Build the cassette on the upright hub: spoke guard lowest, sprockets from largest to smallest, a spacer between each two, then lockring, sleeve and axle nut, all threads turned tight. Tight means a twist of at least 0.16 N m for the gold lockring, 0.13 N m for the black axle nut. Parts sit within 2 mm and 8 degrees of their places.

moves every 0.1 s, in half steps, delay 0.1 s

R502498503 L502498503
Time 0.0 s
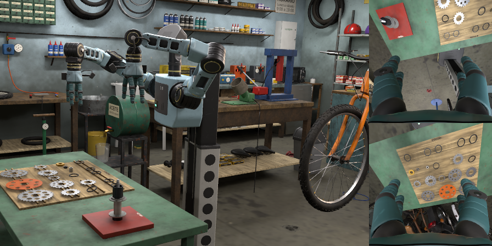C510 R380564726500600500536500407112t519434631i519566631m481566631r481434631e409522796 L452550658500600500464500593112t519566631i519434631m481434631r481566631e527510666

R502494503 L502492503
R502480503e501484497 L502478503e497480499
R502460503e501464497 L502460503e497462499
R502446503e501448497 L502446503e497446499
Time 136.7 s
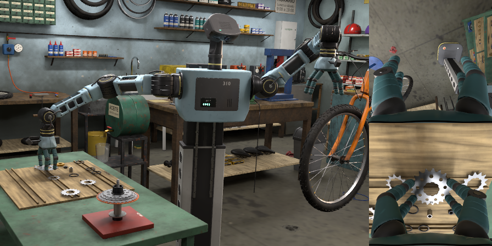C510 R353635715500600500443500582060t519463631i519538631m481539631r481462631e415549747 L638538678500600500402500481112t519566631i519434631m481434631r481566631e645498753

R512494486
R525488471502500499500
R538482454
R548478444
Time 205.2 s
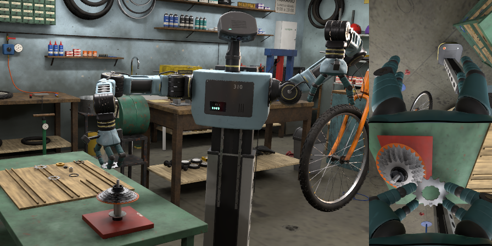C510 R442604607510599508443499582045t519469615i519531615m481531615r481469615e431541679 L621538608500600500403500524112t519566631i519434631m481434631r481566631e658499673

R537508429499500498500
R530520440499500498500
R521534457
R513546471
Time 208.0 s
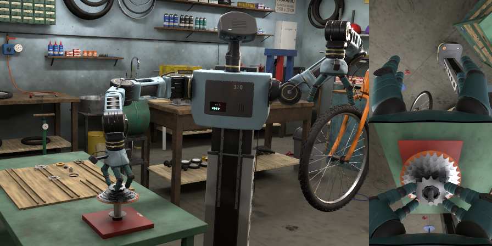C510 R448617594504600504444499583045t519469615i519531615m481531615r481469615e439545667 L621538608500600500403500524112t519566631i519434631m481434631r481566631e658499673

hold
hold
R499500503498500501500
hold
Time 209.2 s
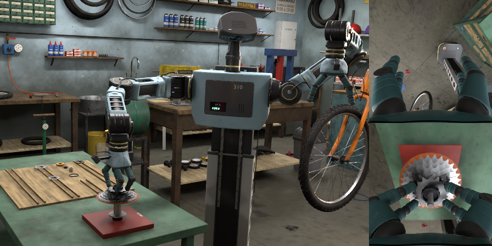C510 R448619594500600500444500583049t519467617i519532617m481532617r481467616e438545668 L621538608500600500403500524112t519566631i519434631m481434631r481566631e658499673

Ri500502501
hold
Ri500501500m500501500
hold
R501488502m500501500
R501470502
R499450503500502500500t500509492i500494495m500494495r500506495
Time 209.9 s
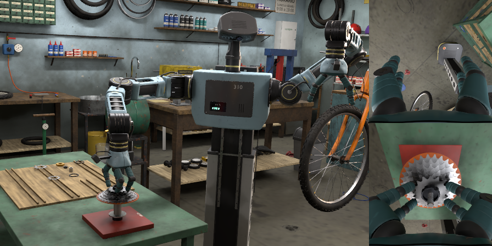C510 R448617594500600500444500583051t519466617i519534617m481534617r481466617e438545668 L621538608500600500403500524112t519566631i519434631m481434631r481566631e658499673

R499432505500504500500
R495428512500508500500t500504495i500495495m500495495r500505495
R492430521500508500500t500502498i500497497m500497497r500503497
R486444536502510499500i500497497m500498497r500503497
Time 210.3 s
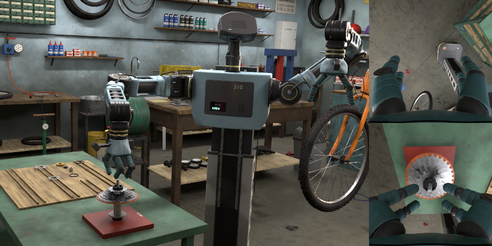C510 R448605596500600500447500585036t519474610i519527611m481527612r481473612e436540671 L621538608500600500403500524112t519566631i519434631m481434631r481566631e658499673

R481460551502510499500i500499500m500499500r500501500
R473478567502512499500t500503499i500496499m500496499r500504499
R465492586502512499500t500501500i500499500m500499500r500501500
R456500603502514499500t500501499i500497498m500497498r500503498
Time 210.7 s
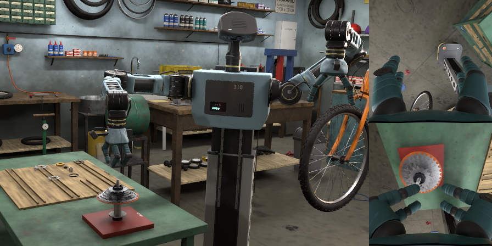C510 R444601605500600500452500588032t519476609i519525611m481525611r481475611e430538681 L621538608500600500403500524112t519566631i519434631m481434631r481566631e658499673

R449504618502516499500t500498500i500500499m500500499r500500499
R447510627502518499500i500501499
R446516632502518499500
R448522631502518499500
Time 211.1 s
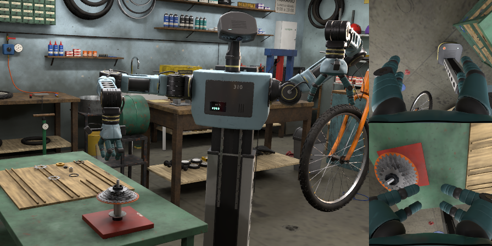C510 R435602625500600499461501592033t519475609i519525609m481525610r481476610e423540701 L621538608500600500403500524112t519566631i519434631m481434631r481566631e658499673

R448526631502518499500
R448528631502520499500
R447530629503520501500
R447530629503520501500
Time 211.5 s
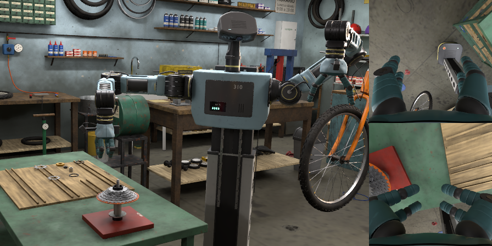C510 R426606646500600499471501596034t519475609i519525609m481525610r481475610e423543723 L621538608500600500403500524112t519566631i519434631m481434631r481566631e658499673

R447530629502518499500e534518619
R447530629502518499500e541520613
R448530628502518499500e548518609
R451530629502518499500e554514598
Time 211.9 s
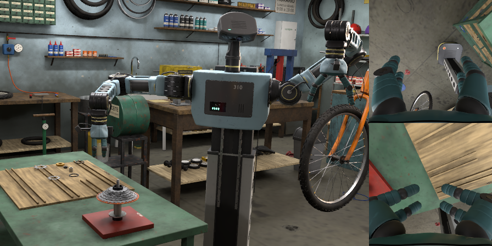C510 R417612668500600499482501598034t519475609i519525609m481525610r481475610e430546743 L621538608500600500403500524112t519566631i519434631m481434631r481566631e658499673

R449530630503518501500e558508594
R448528628503518501500e560504585
R448528628501520502500e559502572
R448528628500520500500e558502563
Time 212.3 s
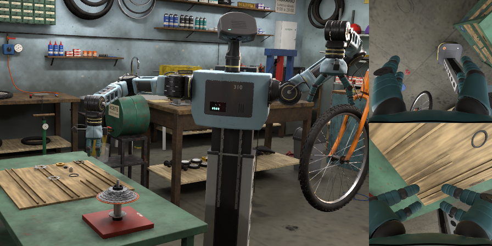C510 R409617689501600500492500600034t519475609i519525609m481525610r481475610e440547757 L621538608500600500403500524112t519566631i519434631m481434631r481566631e658499673

R447530627500520500500e556504555
R447528627501518502500e550502545
R447528627501518502500e546504538
R448528628503518501500e539502530
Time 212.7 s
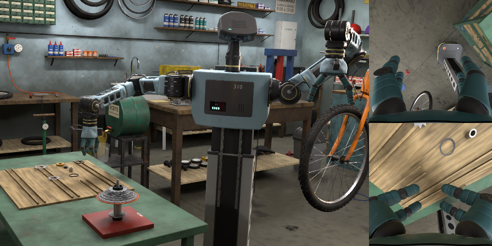C510 R400622710501600499503501600034t519475609i519525609m481525610r481475610e449548766 L621538608500600500403500524112t519566631i519434631m481434631r481566631e658499673

R448530628503518501500e532506523
R447528627501518502500
R449528626501518502500
R449528626501520502500
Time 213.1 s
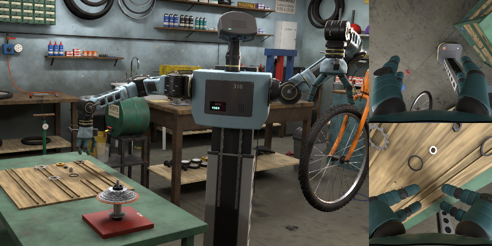C510 R391627731501600499514501599034t519475609i519525609m481525610r481475610e453549769 L621538608500600500403500524112t519566631i519434631m481434631r481566631e658498673

R448528624501520502500e499514498
R448528620501518502500e493522492
R453526612501516502500e488526488
R458526597501514502500
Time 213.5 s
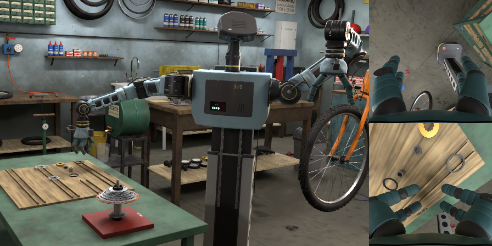C510 R383631752501600499524501597034t519475609i519525609m481525610r481475610e453552768 L621538608500600500403500524112t519566631i519434631m481434631r481566631e658499673

R466528580501512502500
R475534559503510501500
R484538535503508501500
R491532517
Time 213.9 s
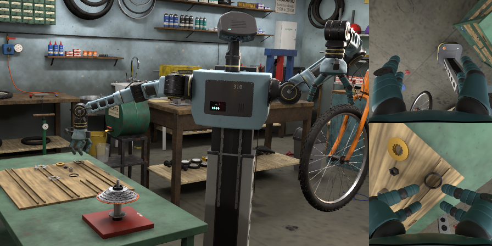C510 R378637764501600499531501595034t519475609i519525609m481525610r481475610e449556765 L621538608500600500403500524112t519566631i519434631m481434631r481566631e658499673

R496520505501504502500
hold
hold
R499498498501500502500
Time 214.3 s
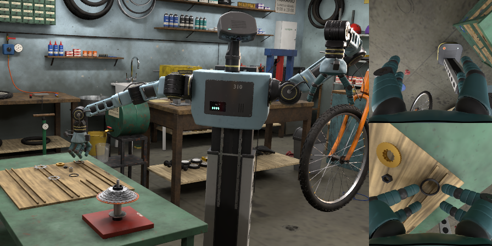C510 R377640764501600499532500595034t519475609i519525609m481525610r481475610e448557764 L621538608500600500403500524112t519566631i519434631m481434631r481566631e658499673

hold
R500502500
R499514498
R497528499501502502500
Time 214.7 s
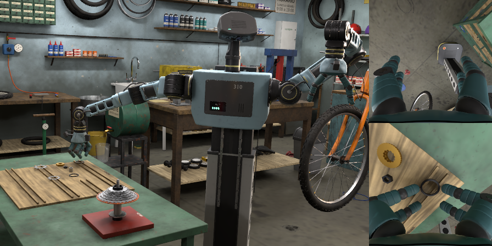C510 R377641764500600500532500595034t519475609i519525609m481525610r481475610e448557764 L621538608500600500403500524112t519566631i519434631m481434631r481566631e658499673

R497534499
R500532500
R500522500
R502510499
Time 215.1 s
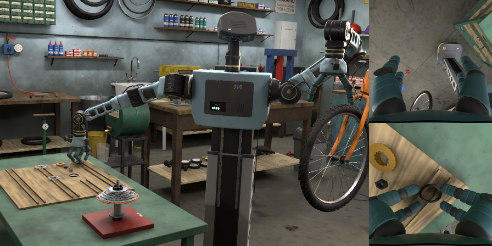C510 R377646764500600500533500594034t519475609i519525609m481525610r481475610e447560762 L621538608500600500403500524112t519566631i519434631m481434631r481566631e658499673

hold
Rt500505500i500495500m500496499r500504499
hold
Rt500505500i500495500m500495500r500506500
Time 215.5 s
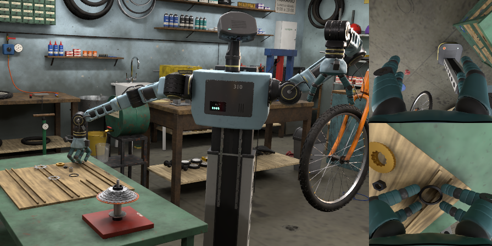C510 R377646764500600500533500594027t519479609i519522609m481522609r481478609e447560761 L621538608500600500403500524112t519566631i519434631m481434631r481566631e658499673

Rt500505500i500495500m500495500r500505500
Rt500505500i500495500m500495500r500505500
Rt500505500i500495500m500495500r500505500
Rt500501500i500499500m500499500r500505500
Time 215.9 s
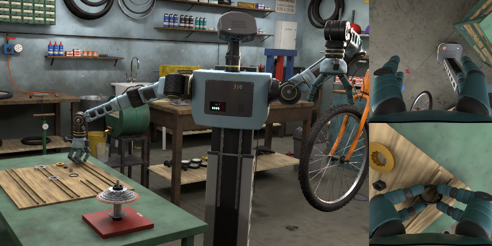C510 R377646764500600500533500594019t519483610i519518610m481518610r481483610e447560762 L621538608500600500403500524112t519566631i519434631m481434631r481566631e658499673

Rt500502498i500497498m500497498r500502498
Rt500503497i500494496m500495496r500504496
Rt500502498i500496497m500496497r500503497
Rr500503498
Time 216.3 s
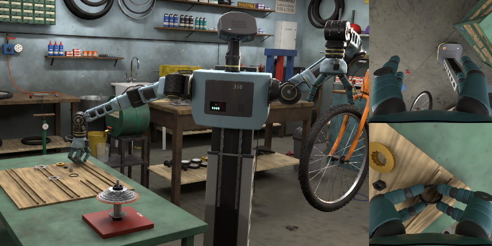C510 R377646764500600500533500594019t519483609i519518610m481518609r481483609e447560761 L621538608500600500403500524112t519566631i519434631m481434631r481566631e658499673

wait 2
R500494500
R500488500
R501482502
R503478501
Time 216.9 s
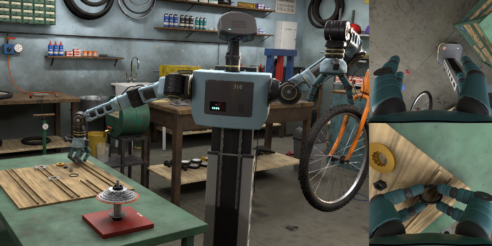C510 R377645764500600500533500594019t519483609i519518609m481518609r481483609e447560762 L621538608500600500403500524112t519566631i519434631m481434631r481566631e658499673

R503474501
R502472499
R502478499
hold
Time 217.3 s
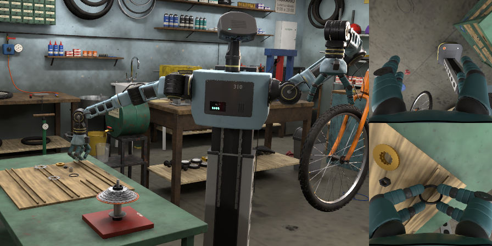C510 R377641764500600500533500594019t519483609i519518609m481518609r481483609e448557763 L621538608500600500403500524112t519566631i519434631m481434631r481566631e658499673

hold
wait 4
R502500499
Re503508501
hold
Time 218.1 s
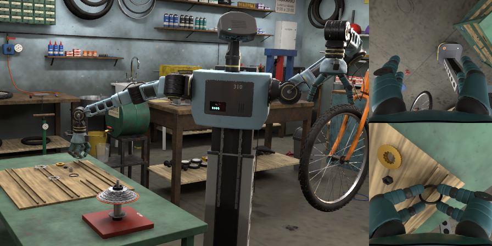C510 R377640764500600500533500594019t519483609i519518609m481518609r481483609e448557764 L621538608500600500403500524112t519566631i519434631m481434631r481566631e658499673

R502498499
R502498499
hold
hold
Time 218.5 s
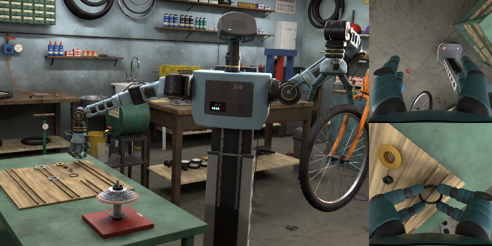C510 R377640764500600500533500594019t519483609i519518609m481518609r481483609e448558764 L621538608500600500403500524112t519566631i519434631m481434631r481566631e658499673

R509494483
R516490465
R526484442499500498500
R534480424
R543476404r500504498e517478518
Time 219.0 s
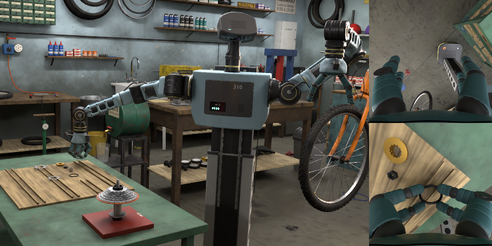C510 R379639758500600500533500594019t519483609i519518609m481518609r481483609e450555766 L621538608500600500403500524112t519566631i519434631m481434631r481566631e658499673

R548472390i500495497m500496498r500504497e513482513
R553470382t500503499e508484509
R553468378498500497500e498488501
R554468375m500495497e490490494
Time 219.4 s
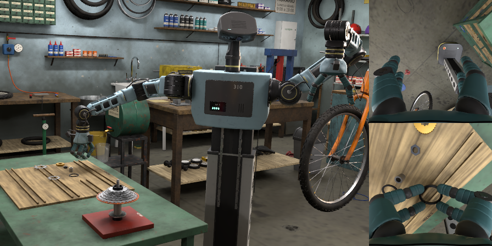C510 R387634740500600500533500594019t519483609i519518610m481518609r481483609e452552768 L621538608500600500403500524112t519566631i519434631m481434631r481566631e658499673

R554468375e485490490
R554470375e476490484
R555470377e471494478
R555470377498500497500e465496472
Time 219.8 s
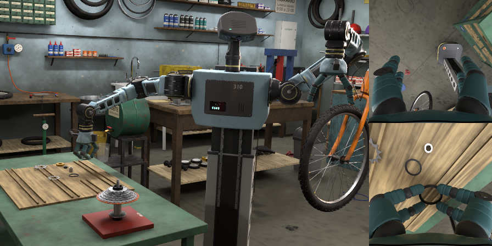C510 R396629719501600500533500594019t519483610i519518609m481518609r481483609e449550766 L621538608500600500403500524112t519566631i519434631m481434631r481566631e658499673

R555468377e462502467
R554468375e453500456
R552468376e450500451
R552468376e447500443
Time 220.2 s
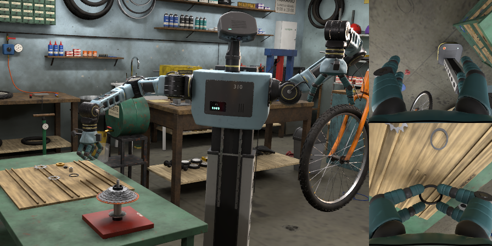C510 R404624698502600500533500594019t519483610i519518609m481518609r481483609e442550760 L621538608500600500403500524112t519566631i519434631m481434631r481566631e658499673

R553468378498500497500e446500432
R555468377e444496422
R554468379e445490416
R554470379e448486408
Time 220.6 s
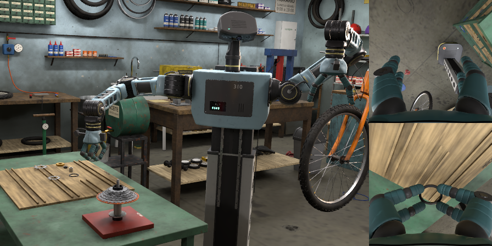C510 R413619677503600499533500594019t519483610i519518609m481518609r481483609e433549747 L621538608500600500403500524112t519566631i519434631m481434631r481566631e658498673

R554468379e451482399
R553468378499500498500
R553468378
R554468379498500497500
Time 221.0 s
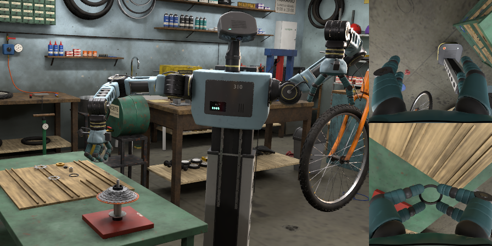C510 R422614657503600500533499594019t519483610i519518609m481518609r481483609e425545730 L621538608500600500403500524112t519566631i519434631m481434631r481566631e658499673

R554468379
R554468379
R553470378
R555474377497500499500
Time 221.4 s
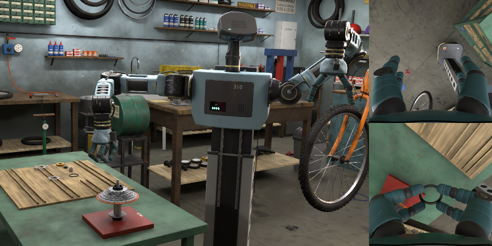C510 R430609636504600500533499594019t519483610i519518609m481518609r481483609e423541709 L621538608500600500403500524112t519566631i519434631m481434631r481566631e658499673

R555478377t500503498m500496499e523470375
R554484379496500498500e531478377
R550488384e540482383
R547494395
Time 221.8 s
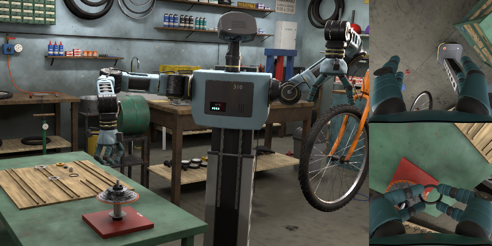C510 R439606615505600500533499594019t519483609i519518610m481518610r481483609e427537688 L621538608500600500403500524112t519566631i519434631m481434631r481566631e658498673

R542498405
R535508421
R527518435
R517534455
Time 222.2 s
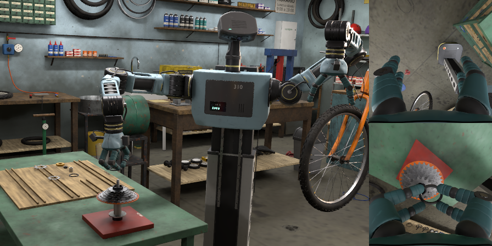C510 R446606599506600499533499594019t519483609i519518610m481518610r481483609e435537674 L621538608500600500403500524112t519566631i519434631m481434631r481566631e658499673

R510546471497500499500
R504550484
R500544493
R500528500
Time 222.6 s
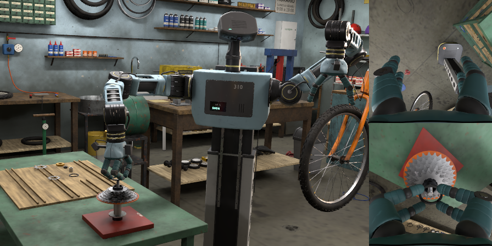C510 R448614594506600499533499594019t519483609i519518610m481518610r481483609e438541669 L621538608500600500403500524112t519566631i519434631m481434631r481566631e658499673

R499514503
hold
hold
hold
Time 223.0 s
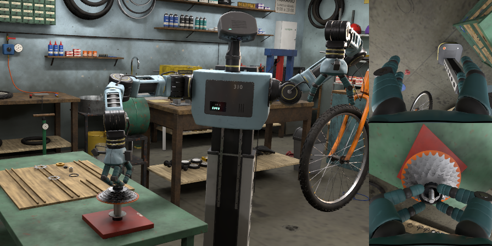C510 R448616594506600498533500594019t519483609i519518610m481518610r481483609e438542669 L621538608500600500403500524112t519566631i519434631m481434631r481566631e658499673

hold
hold
R498498504m500496497r500504498
hold
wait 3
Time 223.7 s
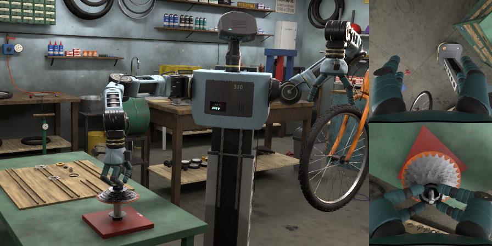C510 R448616594506600498533500594019t519483609i519518609m481518609r481483609e438542669 L621538608500600500403500524112t519566631i519434631m481434631r481566631e658499673

R500504504
R500508504
R500510504
hold
R501504502
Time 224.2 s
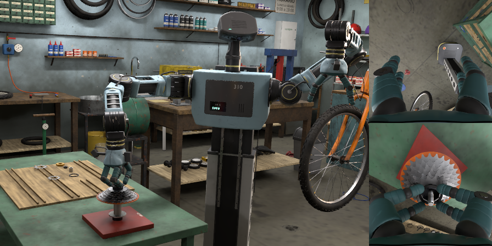C510 R448617594506600498533500594019t519483609i519518609m481518609r481483609e438542669 L621538608500600500403500524112t519566631i519434631m481434631r481566631e658499673

R504502502
R505502501500500504500
R504500502502500508500
R501502502503500512500
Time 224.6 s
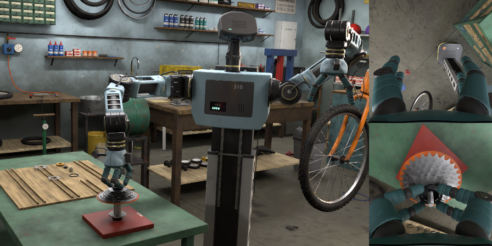C510 R448618594504600498533500594019t519483609i519518609m481518609r481483609e438542669 L621538608500600500403500524112t519566631i519434631m481434631r481566631e658499673

R499502503504500511500
R499502503503500510500
hold
hold
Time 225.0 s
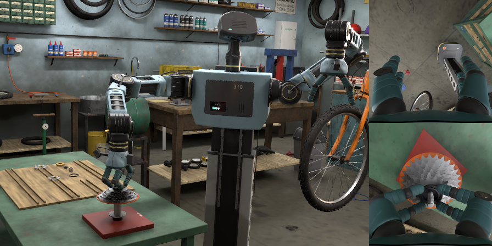C510 R448619594499600501533500594019t519483609i519518609m481518609r481483609e439542667 L621538608500600500403500524112t519566631i519434631m481434631r481566631e658499673

hold
R499502503
R499506503t500502499i500496497m500497498r500503498
Rt500501499i500499499m500499499r500501499
Rt500499500i500501500m500501500r500499500
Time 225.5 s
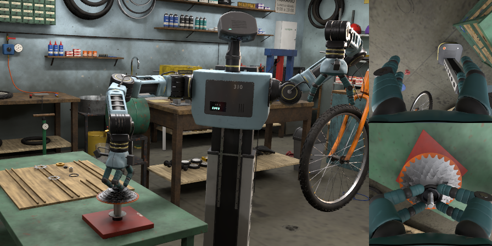C510 R448619594499600501533500594019t519483609i519518609m481518609r481483609e440542667 L621538608500600500403500524112t519566631i519434631m481434631r481566631e658499673

Rt500496500i500504500m500504500r500496500
R501500502t500494500i500506500m500506500r500494500
Ri500504500m500504500
hold
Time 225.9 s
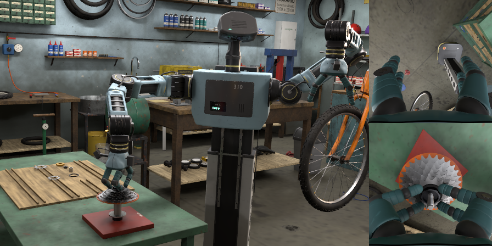C510 R448620594499600501533500594029t519477609i519523609m481522609r481478609e440542667 L621538608500600500403500524112t519566631i519434631m481434631r481566631e658499673

hold
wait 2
R499486503
R499470503
R499450503
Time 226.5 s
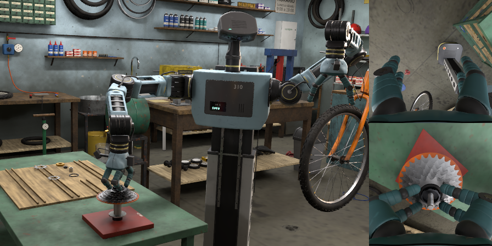C510 R448619594499600501533500594030t519477609i519523609m481523609r481477609e439541667 L621538608500600500403500524112t519566631i519434631m481434631r481566631e658499673

R499438503
R501432502
R501432502
R499438503
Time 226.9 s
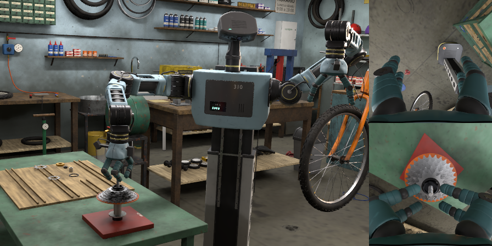C510 R448609594498600500533500594030t519477609i519523609m481523609r481477609e438537669 L621538608500600500403500524112t519566631i519434631m481434631r481566631e658499673

R499446503
R499464503
hold
hold
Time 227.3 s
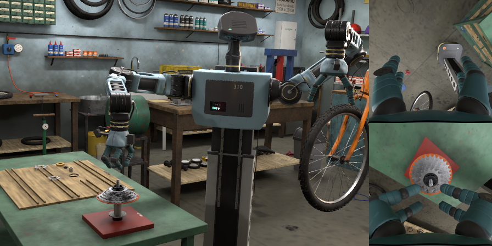C510 R448601594499600500533500594030t519477609i519523609m481523609r481477609e438535669 L621538608500600500403500524112t519566631i519434631m481434631r481566631e658499673

R501498502
hold
hold
B498497503
B492487513
